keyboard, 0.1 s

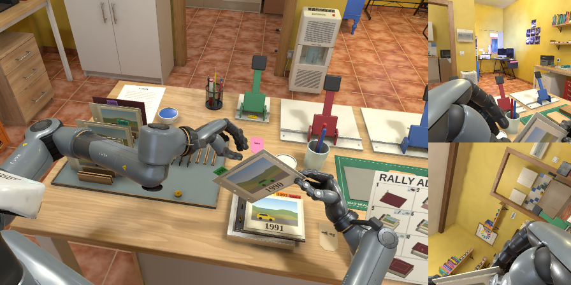R 234 604 563, -94 -27 19, 24 -15 96, 0, tips 17 39 123, 24 54 124, 6 54 124, -14 43 57. L 75 530 584, 71 71 -1, -31 30 -90, 11, tips 16 -33 123, 25 -61 125, 6 -61 125, -13 -41 61. Base. Camera 870, 2 65 76, 100 -3 0

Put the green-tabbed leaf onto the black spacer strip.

R> d4 f4 s5 k3 e1 j1 L> d1 f1 w2 i1 e3 j2 ring 0 0 1
